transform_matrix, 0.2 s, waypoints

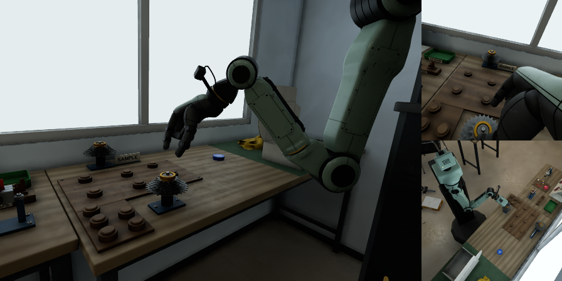R 269 432 168, -12 41 -91, 97 25 -1, 36, tips 19 18 148, 19 94 150, 8 53 90, -13 48 79. Base. Camera -327 555 331, 91 -35 -23, -34 -94 6
matrix: -0.223 0.968 -0.117 0.269 0.877 0.251 0.409 0.432 0.425 -0.011 -0.905 0.168; gripper: 0.036; thumb: 0.019 0.018 0.148; index: 0.019 0.094 0.150; middle: 0.008 0.053 0.090; ring: -0.013 0.048 0.079
base: 0.000 0.000 0.000

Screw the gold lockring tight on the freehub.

matrix: -0.215 0.963 -0.163 0.269 0.797 0.270 0.540 0.429 0.564 -0.014 -0.825 0.181; gripper: 0.035; index: 0.019 0.094 0.149; ring: -0.013 0.048 0.080
